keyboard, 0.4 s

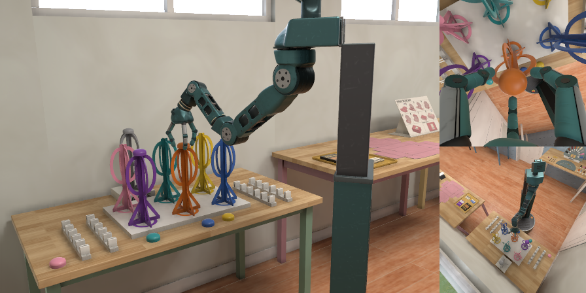R -164 371 1696, 0 100 0, 96 0 -29, 72, tips 0 -45 152, 38 22 152, -38 22 153. Base. Camera 1416, -1 22 98, 100 2 0

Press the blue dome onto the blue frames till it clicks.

> d9 r34 s28 q2 j2
